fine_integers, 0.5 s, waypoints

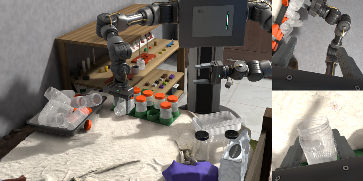R 540 -465 139, 3 -1 -100, -55 -83 -1, 53. L 435 -111 267, 18 -98 0, 19 4 98, 76. Base. Camera 1943 -281 923, -90 -7 -44, -6 100 -5
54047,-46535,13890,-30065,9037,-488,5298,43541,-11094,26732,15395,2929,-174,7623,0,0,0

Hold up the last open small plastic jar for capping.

46122,-33508,21258,-26682,16481,-113,4323,43747,-11870,26737,15397,2936,-172,7623,2,0,-5
